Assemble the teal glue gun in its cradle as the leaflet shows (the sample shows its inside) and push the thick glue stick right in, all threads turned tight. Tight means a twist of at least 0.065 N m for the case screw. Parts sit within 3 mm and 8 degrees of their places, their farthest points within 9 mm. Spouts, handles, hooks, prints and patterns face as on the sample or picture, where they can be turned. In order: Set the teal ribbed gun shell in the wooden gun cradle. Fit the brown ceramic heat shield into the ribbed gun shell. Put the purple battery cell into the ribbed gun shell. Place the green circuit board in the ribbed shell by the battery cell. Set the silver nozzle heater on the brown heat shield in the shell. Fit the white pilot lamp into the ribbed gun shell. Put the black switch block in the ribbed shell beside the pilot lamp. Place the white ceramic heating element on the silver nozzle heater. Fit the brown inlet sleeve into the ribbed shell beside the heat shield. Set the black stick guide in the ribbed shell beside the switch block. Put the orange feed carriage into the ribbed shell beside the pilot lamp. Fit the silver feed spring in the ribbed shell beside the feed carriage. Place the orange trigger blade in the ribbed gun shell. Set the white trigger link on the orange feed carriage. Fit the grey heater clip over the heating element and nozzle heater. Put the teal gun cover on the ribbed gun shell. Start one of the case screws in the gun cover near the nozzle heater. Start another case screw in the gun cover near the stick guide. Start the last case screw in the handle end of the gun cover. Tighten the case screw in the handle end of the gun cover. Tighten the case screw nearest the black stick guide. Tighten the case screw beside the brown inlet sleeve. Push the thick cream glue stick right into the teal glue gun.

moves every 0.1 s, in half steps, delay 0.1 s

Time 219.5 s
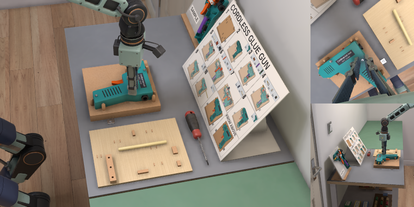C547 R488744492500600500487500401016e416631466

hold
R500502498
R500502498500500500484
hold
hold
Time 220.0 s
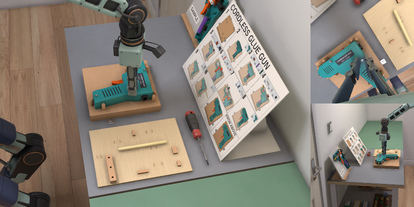C547 R488744492500600500487500401010e416631466

hold
hold
hold
R500500500500506500500
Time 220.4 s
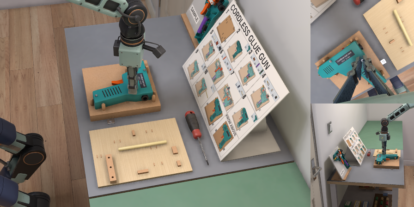C547 R488745492500600500487500401007e416631466

R500500500500530500500
R500500500502558500500
R500500500502586500500
R500500500500606500500
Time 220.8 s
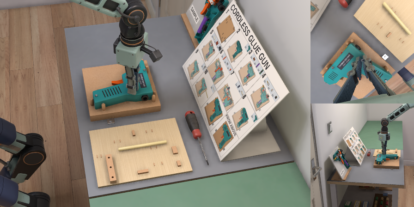C547 R488745492500600500449500414007e416630469

R500500500500614500500
R500500500500618500500
R500500500500618500500
R500500502502616500500
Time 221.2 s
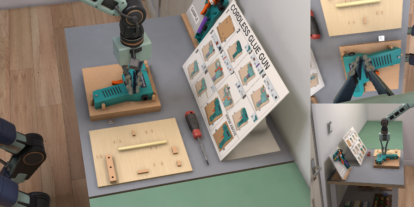C547 R488745492500600500401500484007e415628476

R500500500502616500500
R500500500500616500500
R502500500500616500500
R502500500500616500500
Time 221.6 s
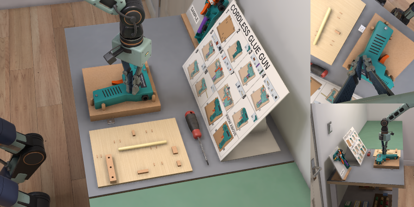C547 R487745492500600500425500566007e414627482

R502500500500616500500
R502500500502614500500
R502500499502616500500
R502500499500616500500
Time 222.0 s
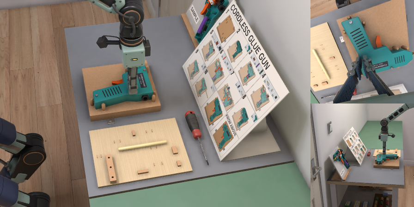C547 R487745492500600500504500600007e413627488

R502500499500616500500
R502500499500616500500
R502500499500616500500
R503500497500618500500
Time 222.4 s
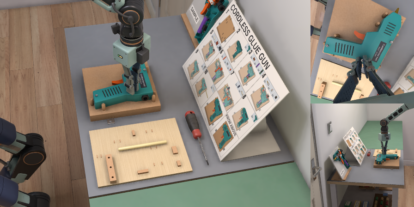C547 R487745492500600500579500561007e413627494

R501500496500618500500
R501500496500616500500
R501500496500616500500
R501500496500616500500
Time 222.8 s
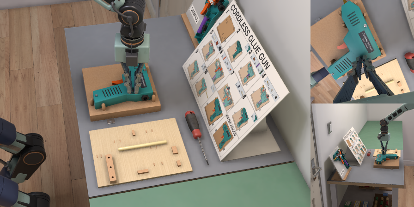C547 R488745492500600500597500477007e413628500

R501500496500616500500
R499500498500614500500
R499500498498596500500
R500500498498574500500
